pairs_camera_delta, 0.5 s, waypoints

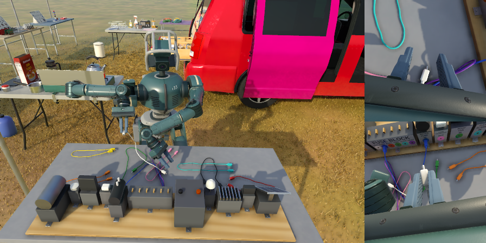R -297 47 1122, 5 99 -15, -99 4 -9, 12. L -72 227 1199, 57 79 20, -38 48 -79, 42. Base. Camera 894, 2 -85 -52

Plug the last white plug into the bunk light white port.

R: position x=+1 y=+0 z=+0 rotation rx=+0.1 ry=-0.1 rz=+0.2 grip=-12 | L: position x=-32 y=+4 z=+7 rotation rx=-0.3 ry=+8.1 rz=+4.9 | base forward=+0 left=+0 turn_left=+0.0
